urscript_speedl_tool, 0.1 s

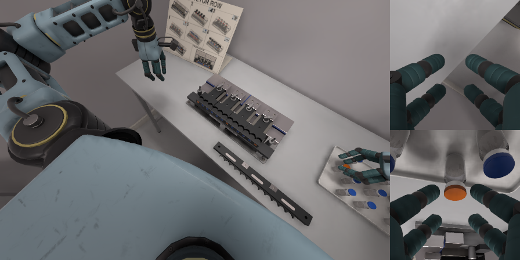R 554 485 95, -41 88 23, -48 0 -88, 29, tips 18 -23 131, 19 23 131, -19 23 131, -19 -23 131. L -142 355 414, 0 100 0, -7 0 -100, 20, tips 19 18 131, 19 -18 131, -19 -18 131, -19 18 131. Base. Camera 550, 0 90 44, 100 0 0

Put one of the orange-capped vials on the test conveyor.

speedl(in_tool([0.000, 0.000, 0.000, 0.00, 0.00, 0.00]), a=5) # right
rq_move(207) # right
set_thumb([0.000, 0.010, 0.000]) # right
set_index([0.000, 0.000, 0.000]) # right
set_middle([0.000, 0.000, 0.000]) # right
set_ring([0.000, 0.000, 0.000]) # right
speedl(in_tool([0.000, 0.000, 0.000, 0.00, 0.00, 0.00]), a=5) # left
rq_move(210) # left
set_thumb([0.000, 0.000, 0.000]) # left
set_index([0.000, 0.000, 0.000]) # left
set_middle([0.000, 0.000, 0.000]) # left
set_ring([0.000, 0.000, 0.000]) # left
set_base([0.000, 0.000, 0.00])
